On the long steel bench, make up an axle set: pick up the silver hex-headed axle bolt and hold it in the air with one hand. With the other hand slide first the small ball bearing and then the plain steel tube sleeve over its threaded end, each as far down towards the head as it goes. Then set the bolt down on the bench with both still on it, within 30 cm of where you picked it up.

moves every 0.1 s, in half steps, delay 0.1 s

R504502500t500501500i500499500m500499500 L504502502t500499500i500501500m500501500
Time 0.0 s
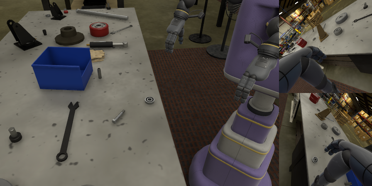C538 R541609478500600500437500422083t517489604i526592607m507592607e564515550 L587606389501600500563499578083t517511604i526408607m507408607e667575369

R500508494497502501500t500511501i500488500m500488500 L503500499501500503500t500489501i500512500m500512500
R496518483495508502500 L501498498507498505500
R489532468488514504500t500515501i500488500m500488500e458570509 L496496494513496510500t500485501i500512500m500512500
R482550449482520506500t500513500i500489500m500489500e440614510 L493496491520494515500t500487500i500511500m500511500
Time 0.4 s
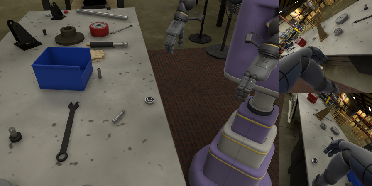C538 R540611476499600497434497425068t517499605i526582607m507582607e561519551 L586605389498600504562498578068t517501605i526418607m507418607e667576368

R479558440480524507500t500513500i500488500m500488500 L492496488523492518500t500487500i500512500m500512500
R480556442481524505500t500513500i500488500m500488500 L490494487525492519500t500487500i500512500m500512500
R481550447481524505500t500505500i500489500m500489500 L492494488525494519500t500495500i500511500m500511500
R479552446479524504500t500503500i500495500m500495500 L492494488527494520500t500497500i500505500m500505500
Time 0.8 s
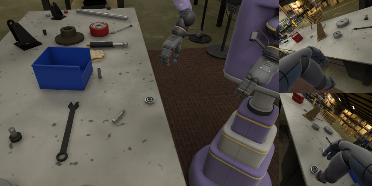C538 R535623463493598484423485438040t517513606i526569607m507569607e549549554 L583604387485597520558492581040t517487606i526431607m507431607e671580367

R479556442480526502500t500502500i500495500m500495500e509668478 L492494488528492522500t500498500i500504500m500504500
R477562434478526502500t500503500i500498500m500498500e517654457 L489494485530490523500t500497500
R475564423474528500500t500503500e526646442 L487494484533490524500t500501500
R472570421471532497500t500507499i500494498m500496499e534636432 L485494483535490525500t500493499i500507498m500504499
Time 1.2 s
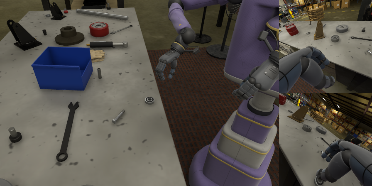C538 R529635449488595470413475457031t517516606i526563607m507563607e551585549 L580602385469587539555484582032t517484606i526437607m507437607e676585366

R467566417469532492500t500501500i500499500m500499500 L485492483536490528500t500499500i500501500m500501500
R465564417467532486500 L485492485536490528500
R462556419465534479500t500498500i500502500m500502500 L486494486536490528500t500501500i500498500m500498500
R459544425469532470500t500499500 L486496488534490527500
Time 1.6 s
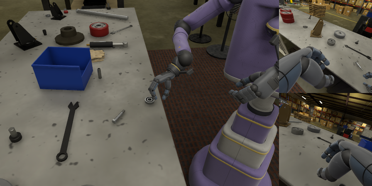C538 R521648431486587452404476485027t517518605i526561607m507561607e559611533 L575600381450566556553472580028t517482606i526438607m507438607e680593367

R458518440474524459500i500501500m500501500e495514427 L484496487534488527500i500499500m500499500e511528511
R458490461481516451500 L484496487536488528500
R460460488493506448500 L486494488535490525500
R464436509506500448500 L485496489533490524500
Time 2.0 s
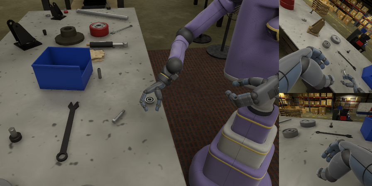C538 R512650419503580440400506503029t517518605i526563606m507563606e560617518 L571598379434538565553462576030t517482605i526437606m507437606e683600370

R466414525517496453500 L484494491532490526500
R469404533526492457500 L484496491534490527500
R466398536531492465500 L483496489536490528500
R464400535538494477500 L483496489536490528500
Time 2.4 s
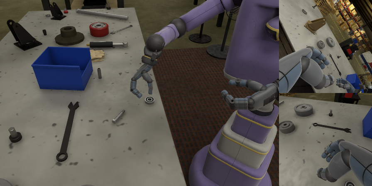C538 R504631425532582452408539504029t517518605i526563607m507563607e549604514 L566596376425507566556454569030t517482605i526437607m507437607e683607375

R459404531545502490500 L483496489535490525500
R451408525548508504500 L483496489535488525500
R445424512546516519500 L482494491536488528500
R442442500542522530500 L481494492536490528500
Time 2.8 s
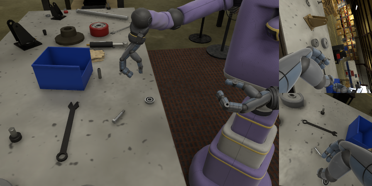C538 R494612432535591479410539520029t517518605i526563607m507563607e541588501 L562593373422476557560448560030t517482605i526437607m507437607e680613382

R446464489534526538500 L483496493533492524500
R451478482526526541500 L486496492528492522500
R464490483517520533500 L492498494520492515500
R479494487510512523500 L497498497511496509500
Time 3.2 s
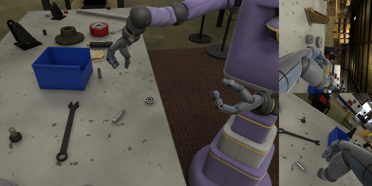C538 R481604430508600497410508543029t517518605i526563607m507563607e541577485 L558592371425451544566446552030t517482605i526437607m507437607e675616390

R492498494 L501500498507498505500
L502502501
R504502502499500502500
hold
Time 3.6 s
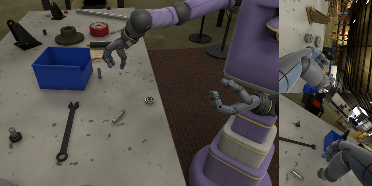C538 R478604429500600500411500546029t517518605i526563607m507563607e542575481 L557591371426447541567445551030t517482605i526437607m507437607e674617392

hold
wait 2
R506500500 L506500502
R508500501
L506502500
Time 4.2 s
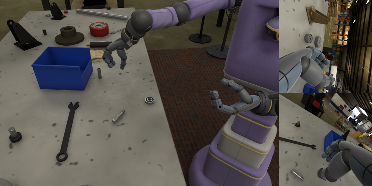C538 R479604429500600500411500546029t517518605i526563607m507563607e542576481 L557591371426447541567445551030t517482605i526437607m507437607e674617392

R506500502
hold
hold
R506502502
R504508502 L504508502
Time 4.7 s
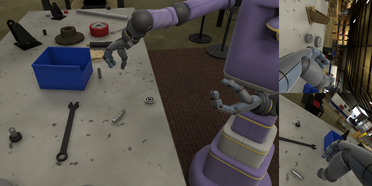C538 R479604429500600500411500546029t517518605i526563607m507563607e542576481 L557591371426447541567445551030t517482605i526437607m507437607e674617392

R504518502e503516488 L504518502e493514501
R504528500e503534486 L502530501e491530505
R504540500e503548486 L503540499e490542504
R504546502e503550488 L503546499e491544507
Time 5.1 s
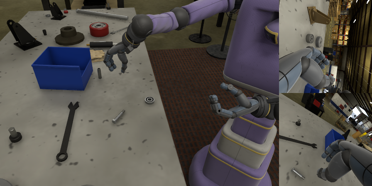C538 R479609429500600500411500546029t517518605i526563607m507563607e543581481 L557596371426447541567445551030t517482605i526437607m507437607e674621393

R504552502e502552490 L503552499e493544508
R504544502500500500500e502546490 L502546501e492542503
R504544502e500546489 L504546502e493542501
R504540502e499544491 L504542500e494542500
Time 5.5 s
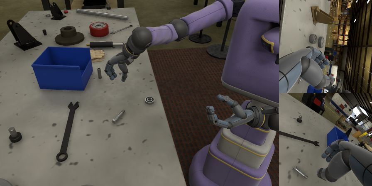C538 R479619429500600500411500547029t517518605i526563607m507563607e543593480 L557606371426447541567445551030t517482605i526437607m507437607e673631395

R504540500e499544491 L503542499e494542500
R504542502e499544491 L503542499e494542500
R504542502e497544492 L504542502e494542498
R504540500e497542492 L504538502e494542498
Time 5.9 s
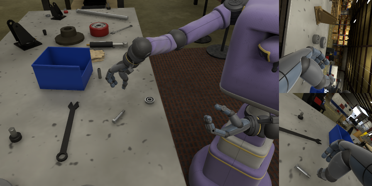C538 R479628429500600500411500546029t517518605i526563607m507563607e543604480 L557616371426447541567445551030t517482605i526437607m507437607e672641396

R504540502e497544490 L502542501e494542498
R504540502e497544490 L503542499e494542498
R504538500e497544490 L504540500e494544500
R504540502e497544492 L504540500e494544500
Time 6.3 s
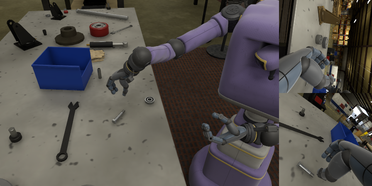C538 R479637429500600500411500546029t517518605i526563607m507563607e542615479 L557624371426447541567445551030t517482605i526437607m507437607e672651396

R504542502e497546492 L502542501e494544500
R504542502e497546490 L502544501e492544499
R502540501e496546490 L502540501e494544500
R502540501e496546490 L504540500e494544500
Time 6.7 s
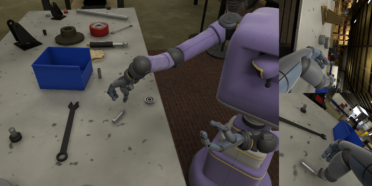C538 R479646429500600500411500546029t517518605i526563607m507563607e541626479 L557633371426447541567445551030t517482605i526437607m507437607e671661397

R504540502e496546490 L504540500e494544500
R504538502e496548490 L504540502e494544500
R504538502e496550488 L504540502e491546501
R504536502e496550488 L504536502e488546502
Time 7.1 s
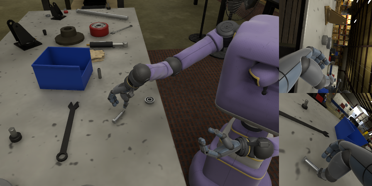C538 R479654429500600500411500546029t517518605i526563607m507563607e541637478 L557642371426447541567445551030t517482605i526437607m507437607e671671398

R504528502e495546485 L504528502e486544503
R504516502e497530486 L504516502e488528504
R504504502e501512487 Le490510503
hold
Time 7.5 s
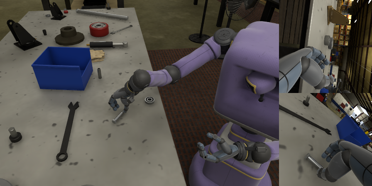C538 R479659429500600500411500546029t517518605i526563607m507563607e540648476 L557646371426447541567445551030t517482605i526437607m507437607e669681399

hold
hold
hold
R500512500500502500500
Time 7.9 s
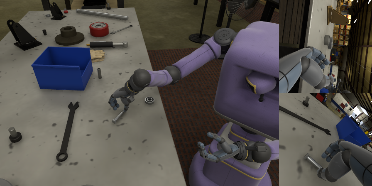C538 R479659429500600500411500546029t517518605i526563607m507563607e540648476 L557646371426447541567445551030t517482605i526437607m507437607e669681399

R496522498
R496534498500502500500
R496538498
R497532501
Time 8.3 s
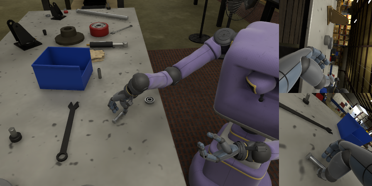C538 R478664429500600500412500547029t517518605i526563607m507563607e541649475 L557646371426447541567445551030t517482605i526437607m507437607e669681399

R502520501
R504510502
hold
hold
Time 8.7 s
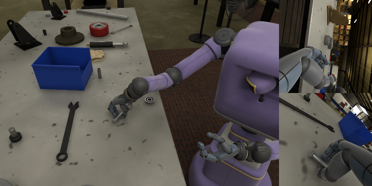C538 R477668429500600500412500548029t517518605i526563607m507563607e542651476 L558646371426447541567445551030t517482605i526437607m507437607e669681399

hold
hold
hold
R502500501
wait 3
R502502501
R502506501
R504510500
R504510500
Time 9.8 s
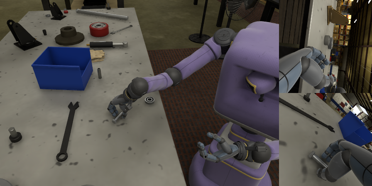C538 R477668429500600500412500548029t517518605i526563607m507563607e542651476 L557646371426447541567445551030t517482605i526437607m507437607e669681399

R504500502
hold
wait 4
Rt500503500i500496500m500496500
R503502499t500505500i500495500m500495500
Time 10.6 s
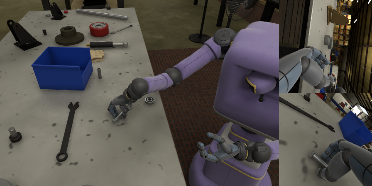C538 R477669429500600500412500548029t517518605i526563607m507563607e542652476 L557646371426447541567445551030t517482605i526437607m507437607e669681399

Ri500495500m500495500
R504502500t500504500i500495500m500495500
Rt500504500i500495500m500495500
Ri500495500m500495500
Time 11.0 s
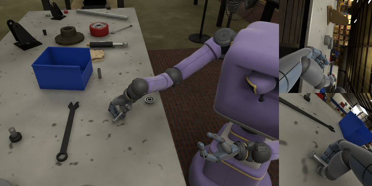C538 R477669429500600500412500548018t517523605i526557606m507557606e542652476 L558646371426447541567445551030t517482605i526437607m507437607e669681399

Rt500503500i500495500m500495500
Rt500504500i500495500m500495500
Rt500504500i500495500m500495500
Rt500499500i500501500m500495500
Rt500504499i500498499m500499499
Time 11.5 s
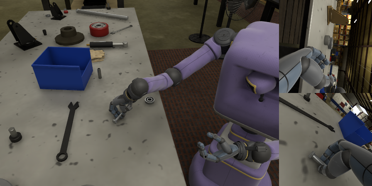C538 R477669429500600500412500548009t517526606i526551607m507551607e542652476 L558646371426447541567445551030t517482605i526437607m507437607e669681399

Rt501511497i500494497m500497498
Rt502518494i500490495m500495497
Ri500489495
R504500502t502517495i500488495m500494498
R502486501 L501502503
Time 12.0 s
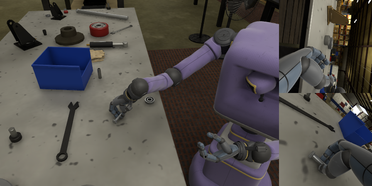C538 R477669429500600500412500548007t517528605i526550606m507550606e542652476 L558646371426447541567445551030t517482605i526437607m507437607e669681399

R503468499 L496504505e499494487
R508438497500496504500t501516494 L493506508e497492481
R515416491503490510500 L487508510e493490484
R529422482505476519500 L481510516e489488485
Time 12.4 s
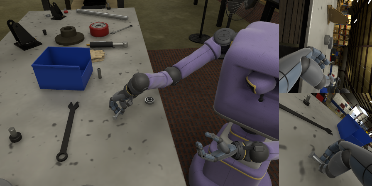C538 R478660428498600500411498546007t517528606i526550607m507550607e541649475 L556647372426447541567445551030t517482605i526437607m507437607e669681398

R544442471506462526500 L475512520e487484479
R553466465509454530500 L470516520e485482479
R554476464509452532500 L468514521e480478479
R554486464509454532500 L469514522e480476479
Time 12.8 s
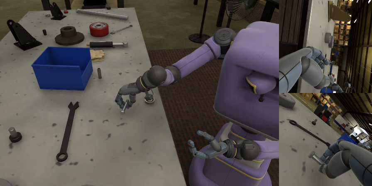C538 R486649422478598503404478519007t517528605i526550607m507550607e540650478 L549650376426447541567445551030t517482605i526437607m507437607e668678394

R553486465509454532500 L473510519e480476479
R553486465511454532500 L477506514e481478484
R551488465509454532500 L481502514e481480488
R553488465509454532500 L484498513
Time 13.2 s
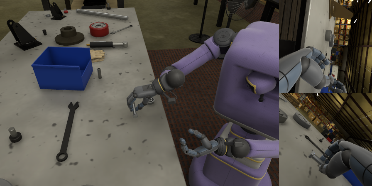C538 R496646414455590499412456484007t517528605i526550607m507550607e541654485 L543651380426447541567445551030t517482605i526437607m507437607e664674391

R552486467509454532500 L488496508
R550486467509454532500 L491496507e486486492
R550488467509454532500 L493494506
R550488467509452532500 L494494504
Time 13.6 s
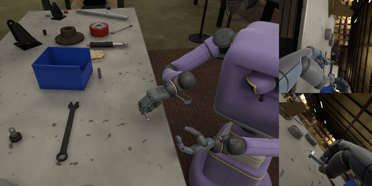C538 R506643406438577486435440453007t517528605i526550607m507550607e540655491 L540650382426447541567445551030t517482605i526437607m507437607e661671390

R550486467509452532500 L493494506
R550488468509454532500 L496494505e491486490
R550488468509454532500 L497496503e493486486
R548488468509456530500 L497498501e493488491
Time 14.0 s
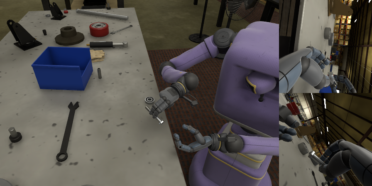C538 R516640398429563468471433432007t517528605i526550607m507550607e539654497 L539649383426447541567445551030t517482605i526437607m507437607e660670389

R544488472508460527500 L498498504e493490495
R532492481505470519500 Le493490495
R521496487504480512500 L502498501
R511498494501490507500 L502500501
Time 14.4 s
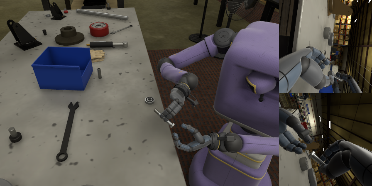C538 R524637393430553453501435424007t517528605i526550607m507550607e537651501 L538648383426447541567445551030t517482605i526437607m507437607e659669388

hold
hold
hold
L499498508
L492494514502498501500
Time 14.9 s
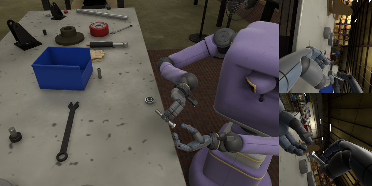C538 R525637392430552451505435424007t517528605i526550607m507550607e536650501 L538648383426447541567445551030t517482605i526437607m507437607e659668388

L486490518
L484488517502498501500t500496500i500505500m500505500e476492521
L487490512e481488510
L491492505t500496500i500505500m500505500e487488501
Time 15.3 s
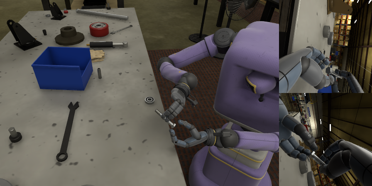C538 R524637392430552451505435424007t517528605i526550607m507550607e536650501 L534646387425446539566445551029t517482605i526438607m507438607e655668394

Lt500496500i500505500m500505500e492490499
Li500501500m500505500
Lt500497500i500499500m500505500
Lt500497500m500505500
